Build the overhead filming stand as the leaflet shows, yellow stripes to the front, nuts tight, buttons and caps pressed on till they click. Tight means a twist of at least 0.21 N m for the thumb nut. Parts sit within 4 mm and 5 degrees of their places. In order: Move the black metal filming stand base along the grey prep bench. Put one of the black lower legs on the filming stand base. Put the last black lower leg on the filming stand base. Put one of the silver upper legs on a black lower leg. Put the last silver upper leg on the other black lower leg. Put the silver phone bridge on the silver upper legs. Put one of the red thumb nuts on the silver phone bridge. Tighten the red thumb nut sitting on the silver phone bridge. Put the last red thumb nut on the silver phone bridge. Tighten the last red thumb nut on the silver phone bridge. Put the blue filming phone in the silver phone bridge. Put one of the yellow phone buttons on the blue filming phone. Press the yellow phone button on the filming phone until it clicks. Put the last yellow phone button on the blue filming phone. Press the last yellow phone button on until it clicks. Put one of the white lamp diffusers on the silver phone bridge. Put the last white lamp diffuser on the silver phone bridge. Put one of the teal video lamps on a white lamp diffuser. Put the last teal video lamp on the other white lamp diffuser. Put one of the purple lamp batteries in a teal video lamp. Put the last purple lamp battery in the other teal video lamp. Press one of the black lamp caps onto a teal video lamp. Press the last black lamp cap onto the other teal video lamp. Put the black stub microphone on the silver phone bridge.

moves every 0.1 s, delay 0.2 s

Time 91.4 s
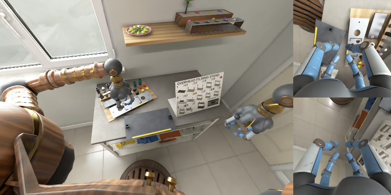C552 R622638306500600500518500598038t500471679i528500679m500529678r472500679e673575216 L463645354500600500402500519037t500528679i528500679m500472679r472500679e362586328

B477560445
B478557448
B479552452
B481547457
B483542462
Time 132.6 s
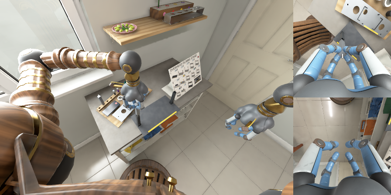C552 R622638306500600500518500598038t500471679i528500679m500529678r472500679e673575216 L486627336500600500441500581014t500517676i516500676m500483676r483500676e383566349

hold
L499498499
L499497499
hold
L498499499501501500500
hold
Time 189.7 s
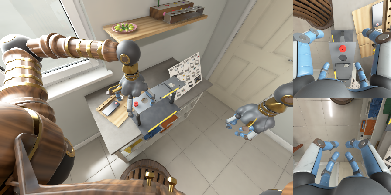C552 R622637306500600500518500598038t500471679i528500679m500529678r472500679e674575216 L486618336500600500400500499155t500591679i583500679m500417679r417500679e383550347

L499499499500453499500t500491500i488500500m500512500r512500500e500486497
L499500499500453499500t500490500i488500500m500512500r512500500
L498499499500453500500t500490500i488500500m500512500r512500500
L498499499500453500500t500490500i488500500m500512500r512500500e499486497
L499500499500453499500t500489500i488500500m500512500r512500500
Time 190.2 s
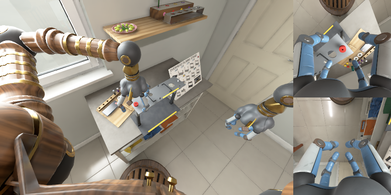C552 R622637306500600500518500598038t500471679i528500679m500529678r472500679e673575216 L486619336500600501432500427125t500578679i566500679m500433679r433500679e383544346

L499500499500453499500t500488500i488500500m500512500r512500500
L499499499500453499500t500488500i488500500m500512500r512500500e501484496
L498499499500453500500t500488500i488500500m500512500r512500500
L498499499500453500500t500488500i488500500m500512500r512500500
L499499499500453499500t500488500i488500500m500512500r512500500e502487496
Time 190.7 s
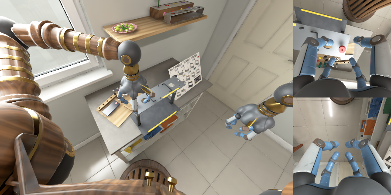C552 R622637306500600500518500598038t500471679i528500679m500529678r472500679e673575216 L486618336500600500516500401090t500560679i549500679m500451679r451500679e384536345

L499500499500453499500t500487500i488500500m500512500r512500500
L498500499500456500500t500487500i494500500m500506500r506500500e502485496
L498499499500473500500t500487500i495500500m500505500r506500500
Lt500497499i495500498m500505498r505500498
Lt500490495i482500492m500519492r519500492
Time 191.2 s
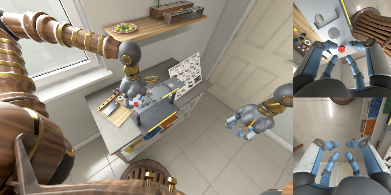C552 R622637306500600500518500598038t500471679i528500679m500529678r472500679e673575216 L486619336499600500589501454051t500538679i532500679m500467679r467500679e385526342

Lt500496500i499500500m500501500r501500500
Lt500493498i493500497m500506497r507500497
Lt500489495i487500493m500513493r513500493
L499502499t500502501i505500502m500495502r495500502
L498505499t500504504i511500505m500490505r489500505
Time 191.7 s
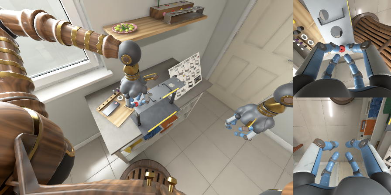C552 R622637306500600500518500598038t500471679i528500679m500529678r472500679e673575216 L486618336500600500590500456034t500529677i523500676m500476676r476500676e385526342

L498507499
L498508499
L499508499
L499508499
L499506499
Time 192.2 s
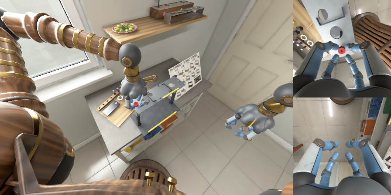C552 R622637306500600500518500598038t500471679i528500679m500529678r472500679e673575216 L486622336499600500590500456039t500530679i529500679m500471679r471500679e385529343

hold
L499500499
Lt500496499i497500500m500503500r503500500
Lt500494499i495500500m500505500r505500500
Lt500494500i495500500m500505500r505500500
Lt500495500i495500500m500505500r505500500
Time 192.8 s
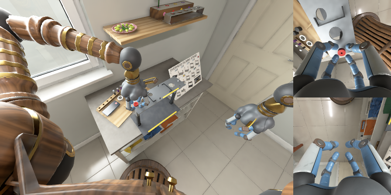C552 R622637306500600500518500598038t500471679i528500679m500529678r472500679e673575216 L486624336499600500590500456039t500529679i529500679m500471679r471500679e385530344

Lt500496500i495500500m500505500r505500500
Lt500497499i495500498m500505498r505500498
Lt500492495i487500493m500513493r513500493
Lt500490495i485500492m500515492r515500492
Lt500491495
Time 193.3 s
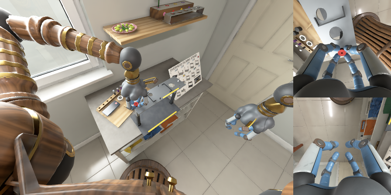C552 R622637306500600500518500598038t500471679i528500679m500529678r472500679e673575216 L486624336499600500590500456024t500521679i522500679m500477679r478500679e385530344

Lt500488494i483500491m500518490r517500491
Li482500490r517500490
Li483500490m501518490
Lt500489494i484501491
L498500499m501517490r516499491
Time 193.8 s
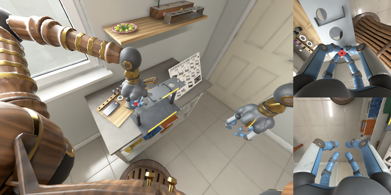C552 R622637306500600500518500598038t500471679i528500679m500529678r472500679e673575216 L486624336500600500590500456021t500519678i520499678m499479678r480501678e385530344

L498501499500506500500
L498502499500515500500e499503501
L499501499500530500500
L499500499500542500500
L499501499500547500500e498513504
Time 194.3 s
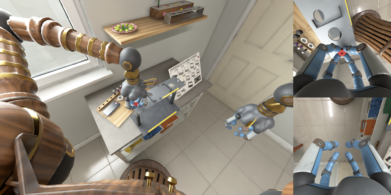C552 R622637306500600500518500598038t500471679i528500679m500529678r472500679e673575216 L486624336500600500585500447021t500519678i520500677m499479678r480501677e385530344

L498501499500547500500
L498500499500547500500
L499501499500547500500e498513503
L499501500500546500500m502517491r516498491
L499500499500546500500e498510502
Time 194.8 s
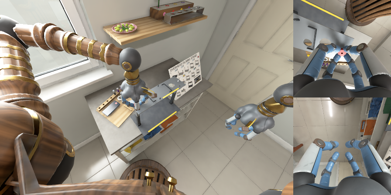C552 R622637306500600500518500598038t500471679i528500679m500529678r472500679e673575216 L486625336500600500515500401021t500519678i520500677m499479678r480501677e384537345

L499501499500547500500
L499501499500547500500
L499500500500546500500e499509502
L499500500501546500500
L498501499501547500500
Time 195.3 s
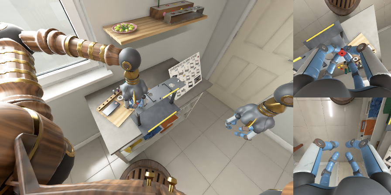C552 R622637306500600500518500598038t500471679i528500679m500529678r472500679e673575216 L486624336500600500433500426021t500519678i520500677m499479678r480500677e383543346

L499501498500547500500e499510502
L499501499500546500500
L499501499500546500500i485502491m502516491r515498492
L499500499500547500500e501511502
L499500499500547500500
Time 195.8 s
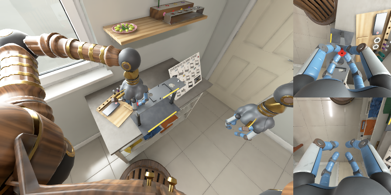C552 R622637306500600500518500598038t500471679i528500679m500529678r472500679e673575216 L486625337500600500400500505021t500519678i520500677m499479678r480500677e383548347

L499501499500546500500e502508502
L499501499500546500500i484502491m502517490r516499491
L499500499501547500500
L499500499500547500500e499507501
L499501499500547500500t500488493i483501491
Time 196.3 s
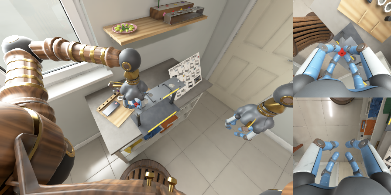C552 R622638306500600500518500598038t500471679i528500679m500529678r472500679e673575216 L486625337500600500448500586021t500519678i520500677m500479678r480500677e383555348

L499500499500546500500
L499500499500546500500e499507501
L498501499500547500500t500488493i482502490m502519490r517499491
L498500499500547500500
L499500499500547500500e500508502
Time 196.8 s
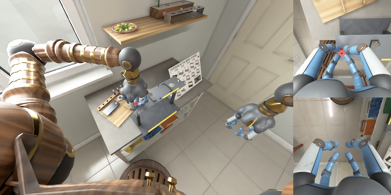C552 R622636306500600500518500598038t500471679i528500679m500529678r472500679e674574216 L486624337500600500534500594020t500519677i520500677m500479678r480500677e383557348

L499501499500546500500
L498501499500546500500t500492495i488501494m501513493r511499494
L498501498500547499500t500498499i497500499m500503499r503500499e500508500
L499500499500545499500t500501500i501500500m500499500r499500500
L499500500500529500500t500501500i502500500m500498500r499500500
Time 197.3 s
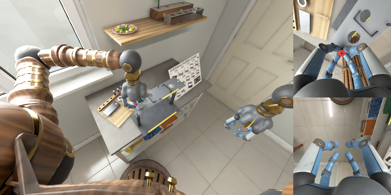C552 R622639306500600500518500598038t500471679i528500679m500529678r472500679e673576216 L486626336499600500595501533021t500520677i520500677m500479678r480500677e383563349

Lt500502500i502500500m501498500r498499500
Lt500502500i502500500m501498500r498500500
Lt500508500i507500500m500493500r493500500
Lt500509500i509500500m500491500r491500500
Lt500508501i508500501r492500501
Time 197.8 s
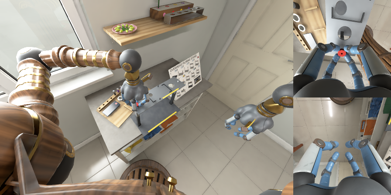C552 R622638306500600500518500598038t500471679i528500679m500529678r472500679e673576216 L486626337499600500600500498027t500523678i523500678m500476678r477500678e383564349

L498499499m500496501
L498499499t500502501r497500501
hold
hold
L499497499500494500500
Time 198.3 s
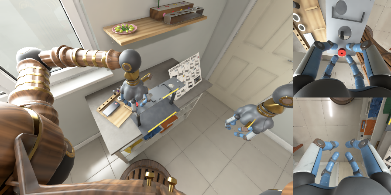C552 R622638306500600500518500598038t500471679i528500679m500529678r472500679e673576216 L486626336500600500600500499045t500532679i532500679m500468679r468500679e383564349

L499495499500485500500
L499497499500471500500
L498499499500458500500e498494499
L498500499500453500500
L499499499501452500500
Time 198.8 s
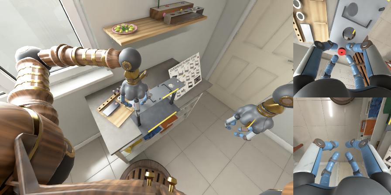C552 R622638306500600500518500598038t500471679i528500679m500529678r472500679e673576216 L486625336500600499595501531045t500532679i532500679m500468679r467500679e383563349

L499499499501452500500e500492500
L499499499500452499500
L499500499500452499500e498493498
L499500499500452500500
L499499499500452500500
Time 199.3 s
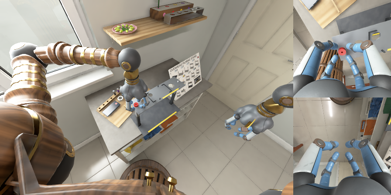C552 R622638306500600500518500598038t500471679i528500679m500529678r472500679e673575216 L486624337500600500524500597045t500532679i532500679m500468679r467500679e382558348

L499499499500452500500e500492500
L498500499500452500500
L499500499500452500500e500491500
L499500498500452499500
L499499499500452500500e501492500
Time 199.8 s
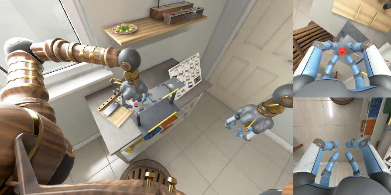C552 R622638306500600500518500598038t500471679i528500679m500529678r472500679e673575216 L486625337500600500445500583045t500532679i532500679m500468679r467500679e383555348

L498499499500452500500m500501500r501500500
L499499499500452500500t500498499i498500499m500503499r503500499e499490499
L499500499500452499500t500493497i490500496m500511496r510500496
L499500500500452499500t500498499i497500499m500503499r503500499
L499500499500452500500t500494498i491500497m500509496r509500496e500491500
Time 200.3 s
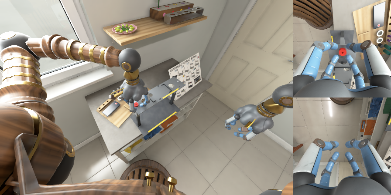C552 R622638306500600500519500598038t500471679i528500679m500529678r472500679e673575216 L486624336500600501400500498039t500530678i529500677m500471678r471500678e383548347

L498500499500452500500t500504502i505500502m500496502r496500502
L499499499500452500500t500498500i497500499m500504499r503500499e500489499
L499499499500452499500t500503502i504500503m500495503r495500503
L499499499500452499500t500497499i496500499m500503499r503500499e500490498
L498499499500452499500t500502501i504500502m500495502r496500502
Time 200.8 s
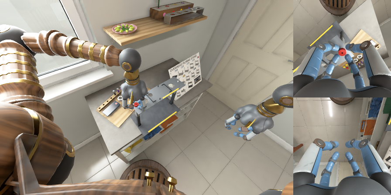C552 R622638306500600500518500598038t500471679i528500679m500529678r472500679e673575216 L486625336500600501434500425033t500528678i526500677m500475677r474500677e383544347

L498500499500452500500
L498500499500452500500e502491499
L499499499500452499500e502487497
L499499499500452499500
L499499499500453500500
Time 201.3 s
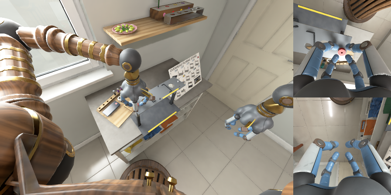C552 R622638306500600500518500598038t500471679i528500679m500529678r472500679e673576216 L486625336499600500520501402039t500529679i529500679m500471679r471500679e384539346

L499500499500453500500e502490499
L498500499500456499500t500497500i497500500m500504500r503500500
L498500499500468499500t500496500i495500500m500505500r505500500e501491497
L499500499500481500500t500495500m500505500
L499500499500492500500t500496500i495500500m500505500r505500500
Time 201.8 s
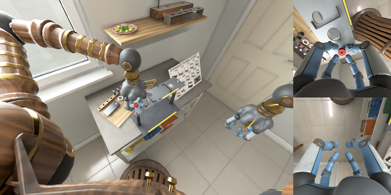C552 R622638306500600500518500598038t500471679i528500679m500529678r472500679e673576216 L486625336500600500589500455035t500527679i527500679m500473679r472500679e385531344

Lt500496500i495500500m500505500r505500500
Lt500499500i499500500m500502500r501500500
Lt500494497i490500495m500511495r510500495
L498500499500502500500t500488493i482500489m500518489r517500489
L499502499500508500500t500486492i479500488m500521487r520500488
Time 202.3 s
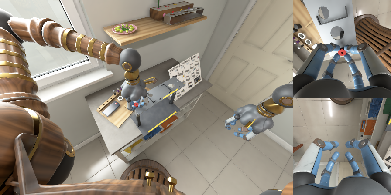C552 R622638306500600500518500598038t500471679i528500679m500529678r472500679e673576216 L486625336500600500592500461025t500523678i523500679m500478679r478500678e385531344

L499502499500518500500t500486492i479500488m500521487r520499488
L499502499500532500500t500485491i477500486m500524486r522499487
L498501499500542500500t500481489i472500482m501528482r527499483e497511502
L498501499500547500500m501528481
L499501499500548500500t500481489i472500482m500529481r528500482
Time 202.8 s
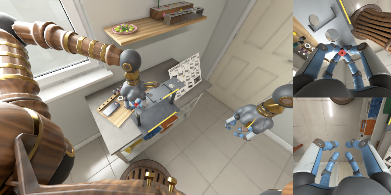C552 R622638306500600500518500598038t500471679i528500679m500529678r472500679e673576216 L486626337500600500566500425022t500521677i521500677m500480677r480500677e384535345

L499501499500547500500e499511503
L499501500500547500500m497528482r526502483
L499501500500548500500e498509502
L499501499500548500500
L498500499500547500500i472497482r526503484
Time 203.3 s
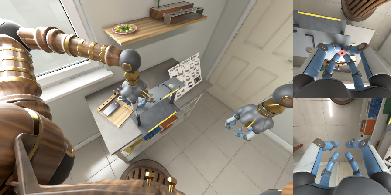C552 R622638306500600500518500598038t500471679i528500679m500529678r472500679e673575216 L486626337500600500482500402021t500520677i521501677m502480677r481499676e384540346

L499501499500547500500e499512503
L499501499501548500500
L499501499501548500500e500508502
L499501499500547500500
L498500500500547500500
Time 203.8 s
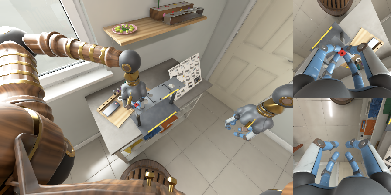C552 R622639306500600500518500598038t500471679i528500679m500529678r472500679e673576216 L486626336500600500416500445021t500520677i521501677m501480677r481499677e383545347

L498501500500547500500i472496482m496527482r525503484e500508501
L499501499500547500500
L499501499501547500500
L499501499501547500500e499508501
L499500499500547500500
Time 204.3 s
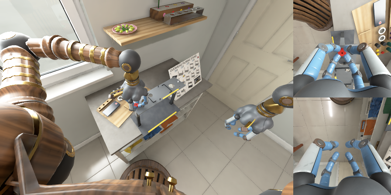C552 R622638306500600500518500598038t500471679i528500679m500529678r472500679e673576216 L486626336500600500405500531021t500520677i520500677m501480677r480500677e382550347

L499500500500548500500
L499501500500548500500e501509502
L498501499500547500500
L498501499500547500500r526504483e502506501
L499501498500547500500
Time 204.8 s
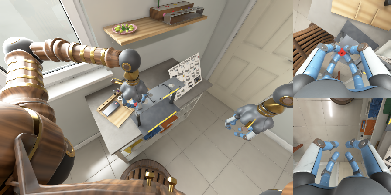C552 R622638306500600500518500598038t500471679i528500679m500529678r472500679e673576216 L486626337500600500466500594021t500520677i520500677m500480677r480500677e382554348

L499501499500547500500
L499501499500547500500e499506501
L499501499500547500500
L498501499500547500500
L498501500500547500500t500481488m499528482r526501483e501507501
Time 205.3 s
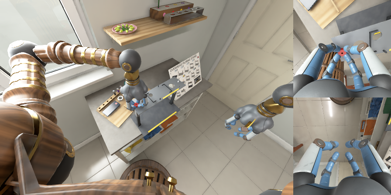C552 R622638306500600500518500598038t500471679i528500679m500529678r472500679e673575216 L486626336500600499559501580021t500520677i520500677m499480677r480501677e383558348

L499501499500547499500t500488494i483498491m499517491r517500491
L499501499500547499500t500498499i497500499m500503499r503500499
L498501499500544500500t500501500i501500500m500499500r499500500
L499501500501527500500t500502500i501500500r499500500
L499501499500509500500i502500499m500499499r499500499
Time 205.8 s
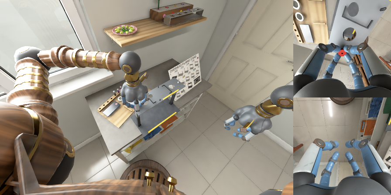C552 R622640306500600500518500598038t500471679i528500679m500529678r472500679e673577216 L486628336500600499599500513023t500521677i521499677m499479678r479501678e383563348

L499501499500501500500t500502499i502500499m500498499r499500499
Lt500508500i508500500m501491500r492499500
Lt500510501i511501502m501489501r490498501
L498499499t500507502i509501502m501492502
Li504501501r496499501
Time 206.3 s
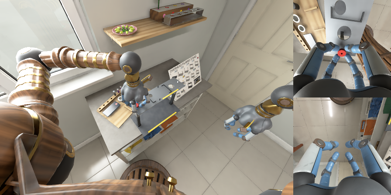C552 R622640306500600500518500598038t500471679i528500679m500529678r472500679e673577215 L486628336500600500600500497039t500530677i528499677m500471678r472501677e383564349

L499499499500499500500i501500501r499500501
L499497499500493500500
L499495499500485500500
L499496499500472500500
L498498499500460500500e499496500
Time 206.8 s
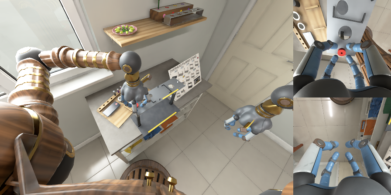C552 R622640306500600500518500598038t500471679i528500679m500529678r472500679e673577215 L486627336500600500600500505046t500532679i533500679m500467679r467500679e383564349

L498499499500455500500
L499500499500454500500e500494500
L499500499500454500500
L499499499500454500500e499494499
L499500499500454500500
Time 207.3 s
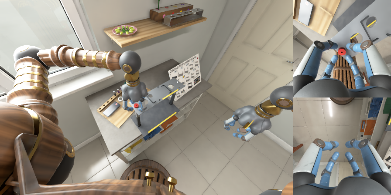C552 R622641306500600500518500598038t500471679i528500679m500529678r472500679e673577215 L486628337500600499561501579046t500532679i533500679m500467679r468500679e383562348

L499499499501454500500
L498499499500454500500
L498500499500454500500e499495500
L499500499500454500500
L499500499500454500500e500492500
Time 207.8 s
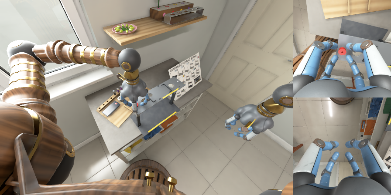C552 R622639306500600500518500598038t500471679i528500679m500529678r472500679e673576216 L486626337500600500478500597046t500532679i533500679m500467679r468500679e382557348

L499500499500454500500
L499499499500454500500
L499500499500454500500e501494500
L498500499500454500500t500498500i497500500m500503500r502500500
L499499499500454499500t500498499i496500498m500504498r503500499
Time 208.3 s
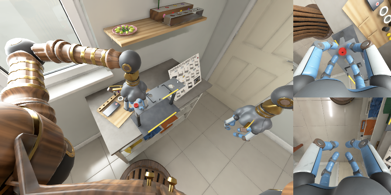C552 R622640306500600500518500598038t500471679i528500679m500529678r472500679e673577216 L486627336500600500415500553046t500532679i533500679m500467679r468500679e383555348

L499499499500454499500t500493497i489500495m500511495r510500496e500492498
L498499499500454500500t500498499i497500499m500503499r502500499
L499499499500454500500t500495498i492500497m500508497r507500497
L499499499500454500500t500492497i489500495m500511495r511500495
L499500499500454500500t500503502i503500502m500497502r497500502e500492500
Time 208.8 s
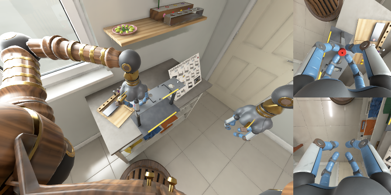C552 R622639306500600500518500598038t500471679i528500679m500529678r472500679e673576216 L486626336500600500409500459033t500527677i525500676m500474676r474500676e383549347

L499500499500454499500i509500504m500492504r493500504
L498500499500454500500i511500505m499489505r491500504
L498500499500454500500i505500502m500495502r496500502e501494500
L499499499500454500500
L499499499500454499500e500491498
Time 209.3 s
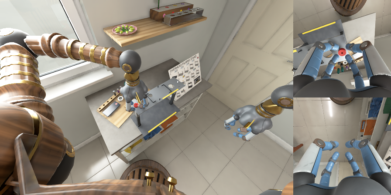C552 R622640306500600500518500598038t500471679i528500679m500529678r472500679e673576216 L486627336499600500473500404041t500530679i530500679m500470679r470500679e383546347

L499500499500454499500r501500500
L498499499500453500500i499500500
L498499499500452500500e502491499
L499500499500452500500
L499500499500454500500t500497500i497500500m500503500r503500500
